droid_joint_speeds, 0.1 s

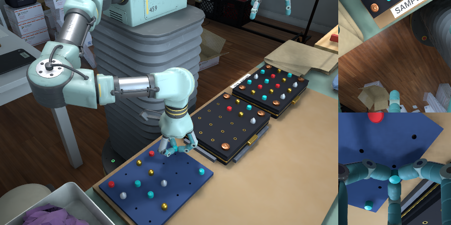R joints 66 54 -82 114 -139 102 117, 428 -270 52, 0 0 -100, -1 100 0, 12, tips 0 -14 132, 12 7 132, -12 7 132. L joints 105 65 -80 131 -116 130 -68, 343 295 304, 0 0 -100, 0 -100 0, 142, tips 0 82 147, 71 -41 147, -71 -41 147. Torso joints 334. Base. Camera 796 -679 661, -53 55 -64, 72 70 1

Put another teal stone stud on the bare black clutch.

[0.39, -0.29, -0.14, 0.24, 0.10, 0.28, 0.40, 1.00, 0.000, 0.000, 0.000, 0.000, 0.000, 0.000, 0.000, 0.000, 0.000, 0.02, 0.00, 0.00, -0.02, 0.00, 0.02, -0.02, 0.00, 0.000, 0.000, 0.000, 0.000, 0.000, 0.000, 0.000, 0.000, 0.000, -0.007, 0.000, 0.000, 0.00]
